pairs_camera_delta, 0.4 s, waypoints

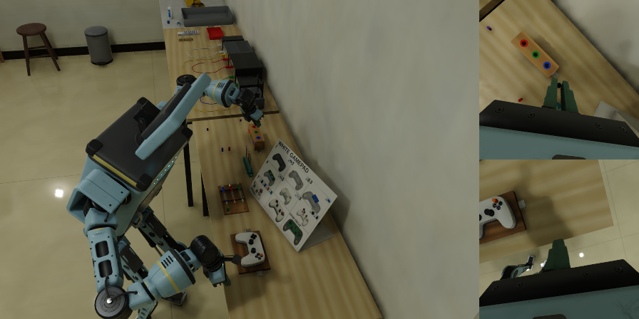R -44 432 1417, 33 70 64, 13 64 -76, 0. L 90 -181 2040, 32 50 80, 68 47 -56, 9. Base. Camera 1364, 2 -77 -64

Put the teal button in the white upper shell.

R: position x=+0 y=+0 z=+0 | L: position x=-1 y=+97 z=-115 rotation rx=-0.5 ry=+5.0 rz=+4.5 grip=-2 | base forward=+0 left=+0 turn_left=+0.0
